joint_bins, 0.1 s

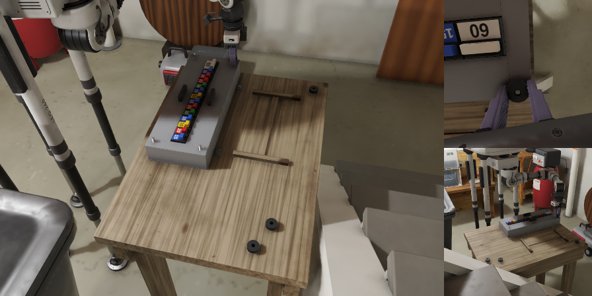R joints -80 93 88 116 87 90 146, 649 165 79, 1 0 -100, 3 100 0, 27. Torso joints 600. Base. Camera 711 -936 856, -7 67 -74, 100 7 -4

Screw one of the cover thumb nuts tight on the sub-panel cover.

128 128 128 128 128 128 152 98 128 128 128 128
